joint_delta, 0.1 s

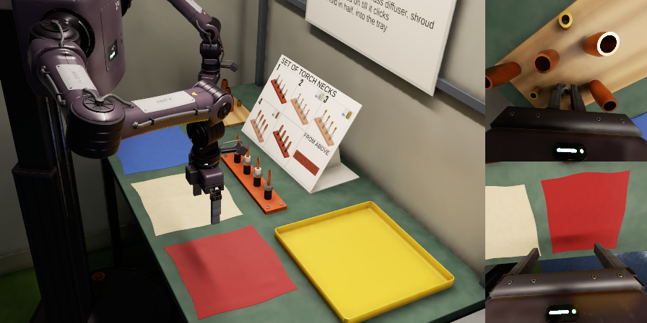R joints 78 60 -92 115 -81 -11 115, 400 -242 161, 0 0 -100, 49 -87 0, 110. L joints 82 87 -128 83 -44 5 82, 303 576 24, 1 0 -100, -11 -99 0, 17. Torso joints 846. Base. Camera 550 -1287 970, -5 84 -54, 100 8 3

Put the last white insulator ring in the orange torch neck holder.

L503504503503494498498497 B500500500
